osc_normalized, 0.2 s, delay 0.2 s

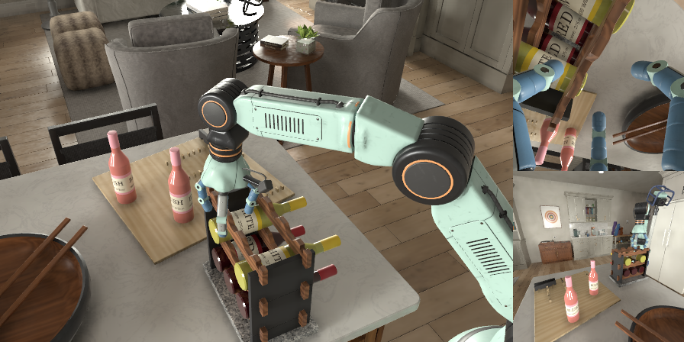R 378 -455 305, 5 -1 -100, 100 0 5, 78, tips 0 -49 146, 40 24 146, -39 23 146. Base. Camera 625 222 954, -34 -72 -60, -90 43 -2

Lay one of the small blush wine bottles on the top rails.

[0.057, 0.017, 0.055, -0.023, -0.051, 0.000, -0.16, 0.000, 0.000, 0.000, 0.000, 0.000, 0.000, 0.000, 0.000, 0.000, 0.000, 0.000, 0.000]
